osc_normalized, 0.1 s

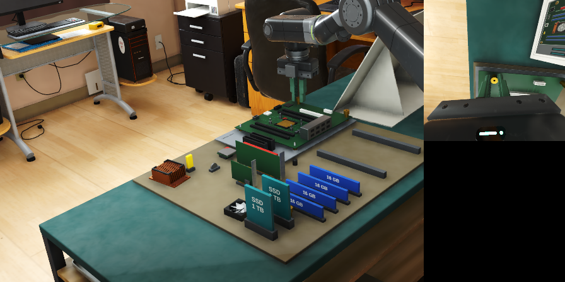R 770 -235 48, 0 0 -100, -99 -17 0, 15. Base. Camera -230 970 670, 69 -58 -43, -68 -73 -10

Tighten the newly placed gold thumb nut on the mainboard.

[0.000, 0.000, 0.000, -0.001, 0.000, -0.111, 1.00, 0.000, 0.000, 0.000]
